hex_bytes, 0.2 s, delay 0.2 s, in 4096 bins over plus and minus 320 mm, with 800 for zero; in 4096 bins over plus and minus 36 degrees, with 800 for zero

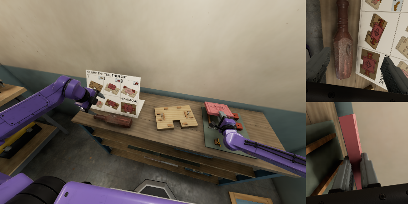R 437 540 390, 23 24 94, 5 -97 24, 18. L -320 444 390, 4 92 39, 33 -38 87, 94. Base. Camera 649, 0 73 68, 100 0 0

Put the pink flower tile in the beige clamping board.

9067FE7A47E68B87C9FF0800800800800800800000800800800
